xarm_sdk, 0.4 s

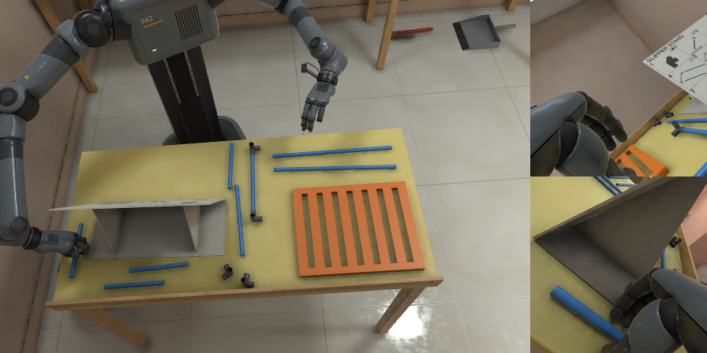R 492 -538 796, 0 0 -100, 38 92 0, 30, tips 17 23 123, 26 69 125, 6 70 125, -13 40 66. L 496 266 930, 46 -45 -77, -55 54 -64, 32, tips 17 -22 124, 26 -71 125, 6 -70 125, -13 -40 67. Base. Camera 1222 -150 2051, -48 17 -86, 43 90 -6
right.set_servo_cartesian([491.6, -538.2, 796.2, 179.8, 0.2, 157.4])
right.set_gripper_position(263)
right.move_thumb(17.1, 23.3, 123.4)
right.move_index(25.6, 69.4, 124.7)
right.move_middle(5.6, 69.6, 124.6)
right.move_ring(-13.1, 40.0, 66.4)
left.set_servo_cartesian([495.9, 265.9, 929.6, -140.0, -0.1, -134.7])
left.set_gripper_position(281)
left.move_thumb(16.6, -22.4, 123.8)
left.move_index(25.7, -70.9, 124.8)
left.move_middle(5.6, -70.4, 124.6)
left.move_ring(-13.1, -40.0, 66.7)
base.move(0.0, 0.0, 0.0)

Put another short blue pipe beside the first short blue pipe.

right.set_servo_cartesian([491.5, -538.2, 790.3, 179.5, 0.1, 157.5])
right.set_gripper_position(80)
right.move_thumb(17.1, 28.1, 123.6)
right.move_index(24.5, 62.7, 125.0)
right.move_middle(5.6, 62.1, 124.7)
right.move_ring(-13.3, 40.2, 65.9)
left.set_servo_cartesian([497.1, 264.6, 929.6, -140.1, -0.1, -134.7])
left.set_gripper_position(280)
left.move_thumb(16.8, -22.0, 123.6)
left.move_index(25.8, -71.3, 124.6)
left.move_ring(-13.1, -39.8, 66.7)
